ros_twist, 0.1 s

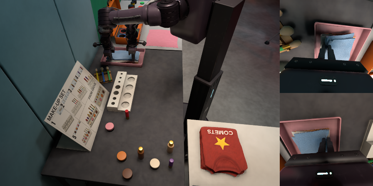R 437 105 45, 0 0 -100, -57 82 0, 5. L 577 209 44, 12 -17 -98, 56 -80 21, 8. Base. Camera -411 930 963, 47 -48 -74, -74 -67 -3

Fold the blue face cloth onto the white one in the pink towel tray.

right_twist: {linear: {x: 0.000, y: 0.000, z: 0.000}, angular: {x: 0.00, y: 0.00, z: 0.00}}
right_gripper: {position: 0.012}
left_twist: {linear: {x: 0.000, y: 0.000, z: 0.000}, angular: {x: 0.00, y: 0.00, z: 0.00}}
left_gripper: {position: 0.013}
cmd_vel: {linear: {x: 0.000, y: 0.000}, angular: {z: 0.00}}
